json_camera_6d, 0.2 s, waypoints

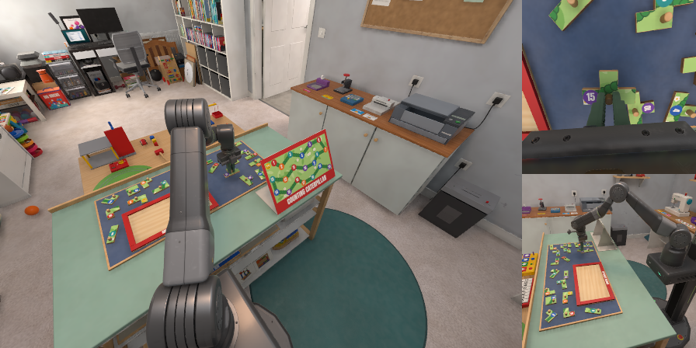R -154 -19 1040, 0 72 69, 79 -42 44, 11. Base. Head -38 44. Camera 1538, 0 -72 -69
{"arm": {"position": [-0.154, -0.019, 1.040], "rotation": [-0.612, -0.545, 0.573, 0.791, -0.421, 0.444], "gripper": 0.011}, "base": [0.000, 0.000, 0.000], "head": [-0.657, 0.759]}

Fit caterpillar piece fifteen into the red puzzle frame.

{"arm": {"position": [-0.192, 0.005, 1.005], "rotation": [-0.611, -0.544, 0.575, 0.792, -0.419, 0.444], "gripper": 0.000}, "base": [0.000, 0.000, 0.000], "head": [-0.654, 0.760]}
